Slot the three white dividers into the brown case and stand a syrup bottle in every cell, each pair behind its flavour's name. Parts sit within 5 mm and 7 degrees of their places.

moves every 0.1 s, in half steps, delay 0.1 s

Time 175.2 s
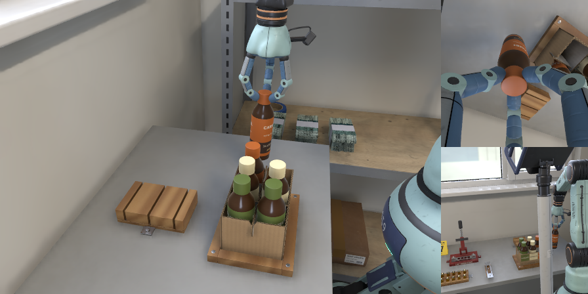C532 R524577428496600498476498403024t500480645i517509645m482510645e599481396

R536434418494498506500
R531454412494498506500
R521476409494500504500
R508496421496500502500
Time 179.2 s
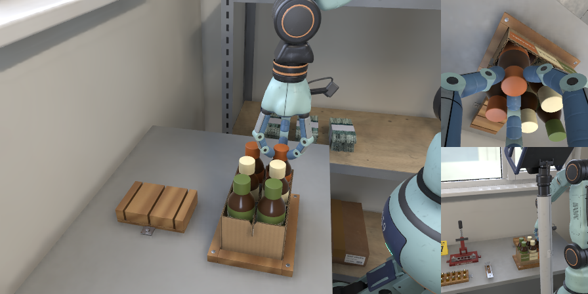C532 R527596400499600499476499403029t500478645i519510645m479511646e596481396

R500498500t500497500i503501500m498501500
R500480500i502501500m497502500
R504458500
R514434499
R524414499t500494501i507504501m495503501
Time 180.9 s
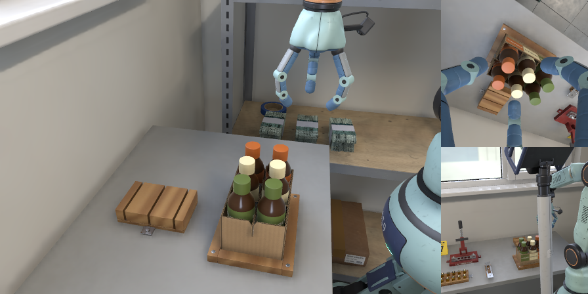C532 R537568399499600499476499403069t500457646i537521646m463521647e620480394

hold
hold
hold
hold
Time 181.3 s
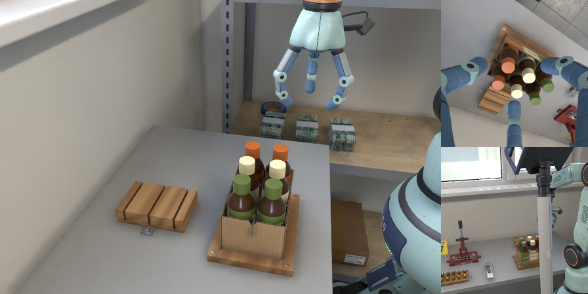C532 R537568399499600499476499403069t500457646i537521646m463521647e620480395

done
